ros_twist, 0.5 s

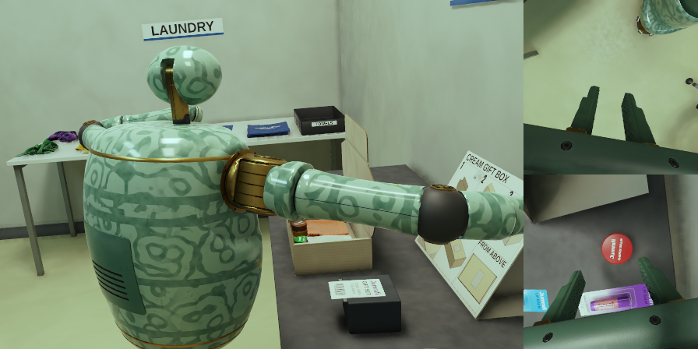R 422 -654 81, 11 14 -98, 71 -70 -2, 68. L 348 352 198, 0 -1 -100, -100 0 0, 30. Base. Camera -579 -891 638, 67 69 -27, 70 -71 -8

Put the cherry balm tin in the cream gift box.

right_twist: {linear: {x: 0.036, y: 0.006, z: -0.107}, angular: {x: 0.00, y: 0.00, z: 0.00}}
right_gripper: {position: 0.068}
left_twist: {linear: {x: 0.000, y: 0.000, z: 0.000}, angular: {x: 0.00, y: 0.00, z: 0.00}}
left_gripper: {position: 0.030}
cmd_vel: {linear: {x: 0.000, y: 0.000}, angular: {z: 0.000}}
